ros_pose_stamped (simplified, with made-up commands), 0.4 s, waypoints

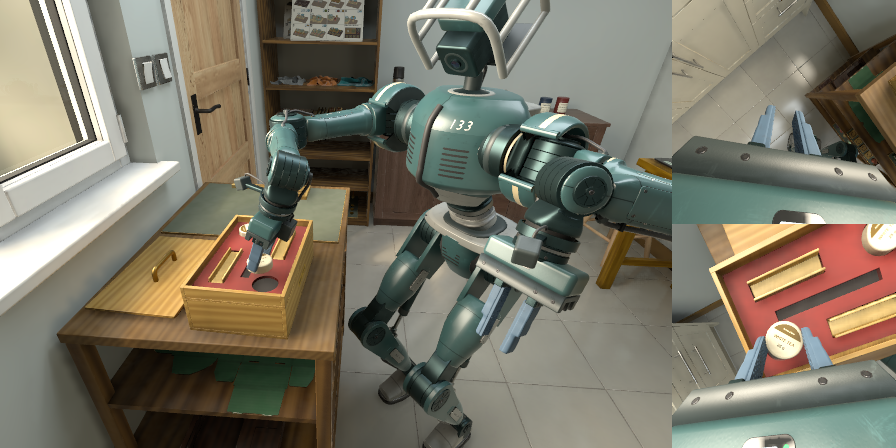R 542 -47 150, 22 -27 -94, -76 -65 0, 48. L 384 381 216, 34 1 -94, 1 -100 -1, 26. Base. Camera 761 559 578, -49 -73 -49, -84 55 1
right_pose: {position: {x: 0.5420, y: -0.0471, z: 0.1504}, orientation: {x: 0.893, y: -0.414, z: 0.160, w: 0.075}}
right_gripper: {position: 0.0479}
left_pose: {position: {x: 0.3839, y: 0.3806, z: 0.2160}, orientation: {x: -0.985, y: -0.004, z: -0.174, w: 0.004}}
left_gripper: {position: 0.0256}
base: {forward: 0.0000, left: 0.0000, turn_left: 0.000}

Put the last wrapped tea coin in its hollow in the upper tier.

right_pose: {position: {x: 0.5440, y: -0.0262, z: 0.1270}, orientation: {x: 0.893, y: -0.413, z: 0.161, w: 0.072}}
right_gripper: {position: 0.0384}
left_pose: {position: {x: 0.3840, y: 0.3802, z: 0.2166}, orientation: {x: -0.985, y: -0.003, z: -0.174, w: 0.004}}
base: {forward: 0.0000, left: 0.0000, turn_left: -0.001}
